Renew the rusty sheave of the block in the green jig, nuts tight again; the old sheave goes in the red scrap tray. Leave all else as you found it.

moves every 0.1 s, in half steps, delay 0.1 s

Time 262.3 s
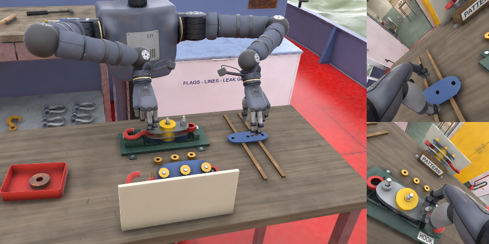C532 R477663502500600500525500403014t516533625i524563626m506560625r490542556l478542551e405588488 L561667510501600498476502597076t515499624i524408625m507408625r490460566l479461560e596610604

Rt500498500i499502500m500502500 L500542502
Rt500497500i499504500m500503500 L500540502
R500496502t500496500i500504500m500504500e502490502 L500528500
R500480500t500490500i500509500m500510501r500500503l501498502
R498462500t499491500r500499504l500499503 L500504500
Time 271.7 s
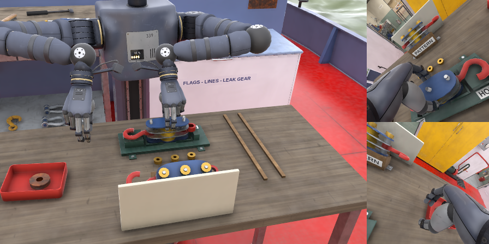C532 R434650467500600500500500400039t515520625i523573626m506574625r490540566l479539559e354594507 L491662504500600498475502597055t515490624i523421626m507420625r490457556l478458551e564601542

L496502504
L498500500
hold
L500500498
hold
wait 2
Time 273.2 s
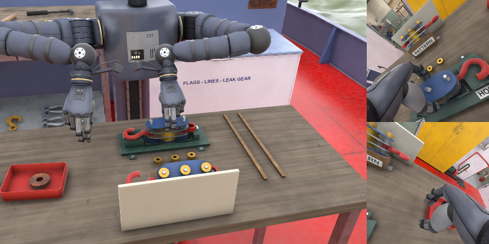C532 R434650467500600500500500400039t515520625i523573626m506574625r490540566l479539559e354594507 L491662504501600498475502597066t514495624i524415626m507415626r490457557l478458551e564601541

Li500487499l500501503
Li500492498r500503504l500499504
Li500497499r500502504l501501504
Lr500501505l501501504
Lr500500502
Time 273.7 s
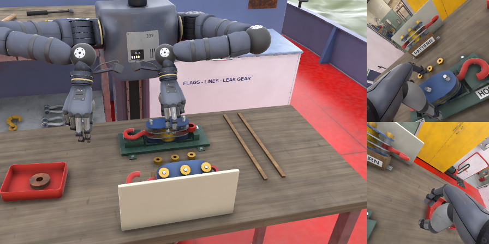C532 R434650467500600500500500400039t515520625i523573626m506574625r490540566l479539559e354594507 L491662504501600498475502597096t515512623i524397625m507394626r490460563l478460557e564601541

Lr500500502
hold
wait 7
L500492500
L500478500
R512502503500504500500 L510462503e507474512
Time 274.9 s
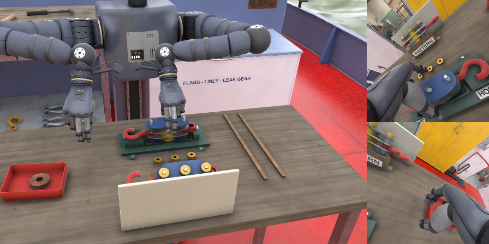C532 R434650467500600500500500400039t515520625i523573626m506574625r490540566l479539559e354594507 L491661504501600498475502597096t516512623i524394624m507394626r490460566l479461560e564601541

R534508506500512500500 L524448503500498500500e521464525
R564516510500520500500e581470449 L550452503500496500500
R591522513500528502500e618468433 L582472505500492500500
R605526518500532502500e642474434 L602488506500490500500
R611528518500534500500 L610494506500490500500
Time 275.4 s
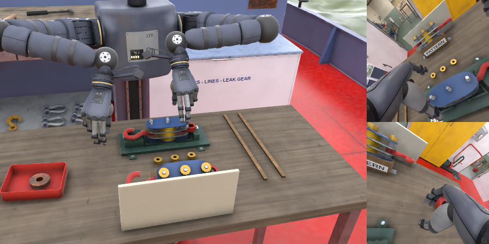C532 R448654469500600500483500401039t515520625i523573626m506574625r490540566l479539559e370589497 L503651505501600498471502596096t516512623i524394624m507394626r490460566l479461560e572595550

R609526518498536500500 L608492506500492500500
R605526520498536500500 L606490508500490500500
R605528520500534500500 L606490506500490500500e549508595
R607528518500534498500 L608492506500490500500
R605530518500534498500 L608492506500490500500
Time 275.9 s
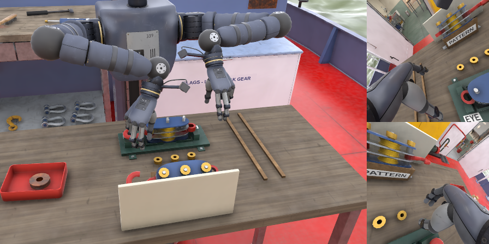C532 R477661474500600500452500412039t515520625i523573626m506574625r490540566l479539559e409590487 L533649507501600498463502593096t516512623i524394624m507394626r490460566l479461560e589598575

R601532518500534500500 L606492506500490500500
R579534513500530500500 L604492506500490500500
R548538507500522500500 L604492506500490498500
R520530503498512498500 L588492505500492498500e507504554
R504514500 L562494504500494500500
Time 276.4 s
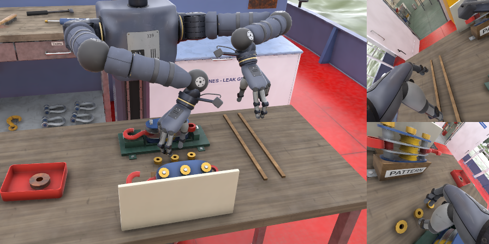C532 R498670478499600500431500428039t515520625i523573626m506574625r490540566l479539559e438599491 L561647508501600498454502589096t516512623i524394624m507394626r490460566l479461560e595603596

L536496502
R500500500500500500500
L504500500
R500500500
hold
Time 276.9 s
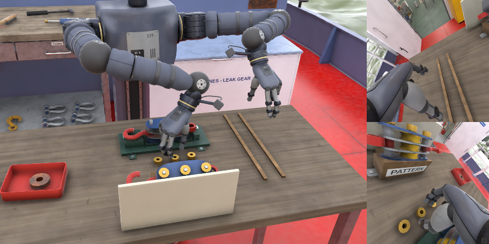C532 R498671478500600500430500428039t515520625i523573626m506574625r490540566l479539559e440601491 L568646509500600498453502588096t516512623i524394624m507394626r490460566l479461560e596603602

hold
R498514500
R498528500
R498532500
R500526500
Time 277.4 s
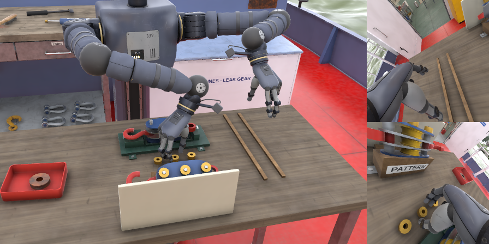C532 R498675478500600500431500428039t515520625i523573626m506574625r490540566l479539559e440602491 L568646509501600498453502588096t516512623i524394624m507394626r490460566l479461560e596603602

R500516500
hold
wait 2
Rt500506499i500494499m500495500
hold
Rt500506500i500494500
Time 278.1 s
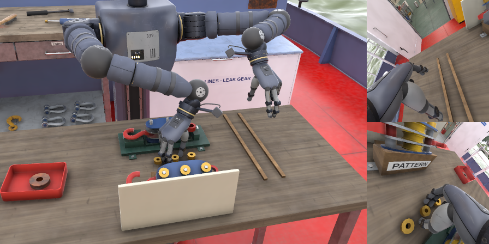C532 R498678478500600500430500428033t515522624i523570625m506571625r490540566l479539559e440604491 L568646509501600498453502588096t516512623i524394624m507394626r490460566l479461560e596603602

Ri500496500m500495500
Rt500503500i500496500
Rt500504500i500495500m500495500
Rt500505500m500495500
Rt500499500i500501500m500495500
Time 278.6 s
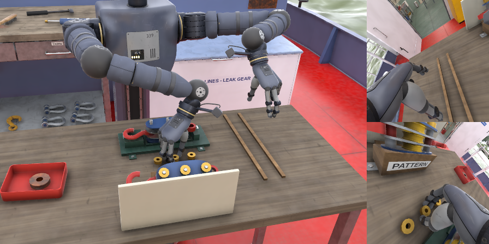C532 R498678478500600500430500428022t515527625i524564626m506564625r490540566l479539559e440604491 L568646509501600498453502588096t516512623i524394624m507394626r490460566l479461560e596603602

Rm500498500
Rt500507498i500496499m500499499
Rt501514497i500493499m500498498r500500497l500500497
Rt500509498i500495499m500499499l501500497
R498498502t501509498i499495499m500497499
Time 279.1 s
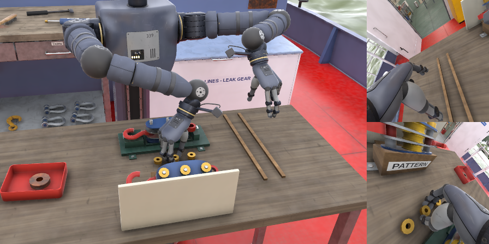C532 R498678478500600500430500428019t515529624i524563626m506563625r490540564l478539558e440604491 L568646509501600498453502588096t516512623i524394624m507394626r490460566l479461560e596603602

R498494500t501509498i499494498m500496499r500500497l501501498
R500492500t502510497i499493498m500495498l500500498
Rr500500497l500500498
Rt502511497r499500497l500500498
Ri498493498l500501498
